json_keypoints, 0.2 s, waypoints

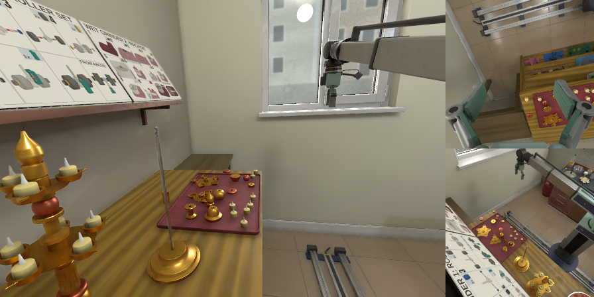R 172 -850 336, 0 0 -100, 20 98 0, 96. Camera 474 121 403, 19 -95 -25, -98 -18 -6
{"arm": {"points": [172.4, -849.4, 456.0, 160.7, -906.3, 336.1, 183.9, -792.7, 335.9]}}

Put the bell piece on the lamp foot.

{"arm": {"points": [207.3, -812.8, 448.0, 183.5, -865.8, 328.1, 230.9, -759.9, 328.0]}}
